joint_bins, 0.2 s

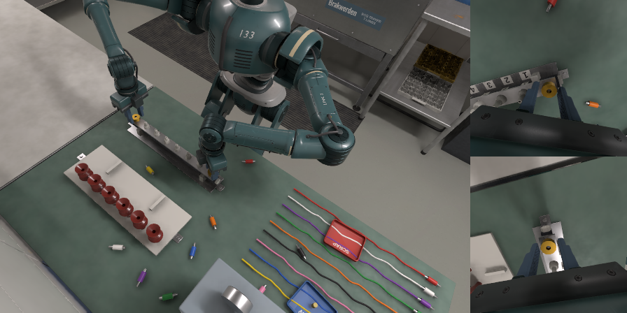R joints 109 40 -119 112 -82 70 155, 419 -164 69, 0 0 -100, -100 -2 0, 36. L joints 89 48 -94 113 -93 86 -143, 414 184 69, 0 0 -100, 47 88 0, 36. Torso joints 380. Base. Camera 780 478 834, -49 -29 -82, -61 78 9

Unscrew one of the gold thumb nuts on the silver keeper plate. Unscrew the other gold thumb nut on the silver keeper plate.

128 128 128 128 128 128 128 83 128 128 128 128 128 128 127 83 128 128 128 128
